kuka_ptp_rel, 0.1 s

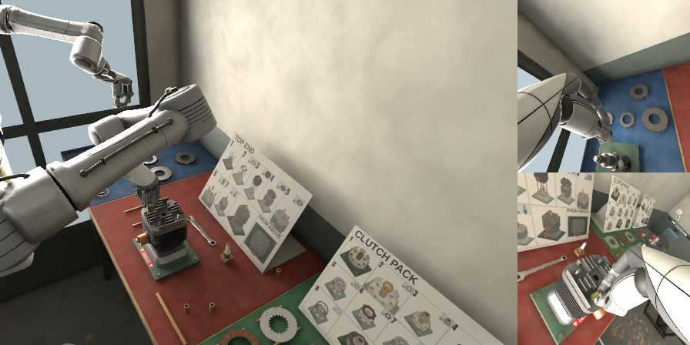R joints 106 13 -99 100 -88 97 -12, 427 45 1045, 0 0 -100, 45 -89 0, 0, tips 17 40 134, 18 62 135, 7 47 71, -11 45 62. L joints 88 105 -85 122 -109 69 -107, 504 439 1169, 0 0 -100, -87 -50 0, 0, tips 19 -45 122, 20 -58 123, 7 -47 74, -11 -45 65. Torso joints 819. Base. Camera 155 -748 1757, 53 62 -58, 80 -59 11

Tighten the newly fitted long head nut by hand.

R: PTP_REL {A1 -1.53, A2 0.05, A3 0.15, A4 -3.46, A5 4.68, A6 0.97, A7 6.85}
R: SET_ring({ring_x 0.0, ring_y 1.0, ring_z -0.3})
